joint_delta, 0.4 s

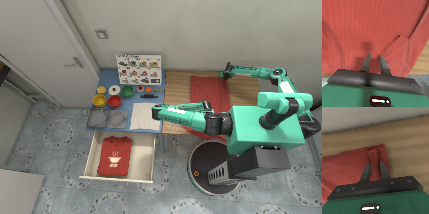R joints 83 1 -121 57 83 -55 65, 728 4 236, 27 -5 -96, 0 -100 5, 28. L joints 39 58 -84 135 47 -70 78, 309 182 238, 0 -22 -98, 0 -98 22, 28. Torso joints 746. Base. Camera -300 485 1625, 45 7 -89, 6 -100 -5

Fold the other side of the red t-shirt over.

R530555509586538492498500 L549481499508518350520500 B500500500
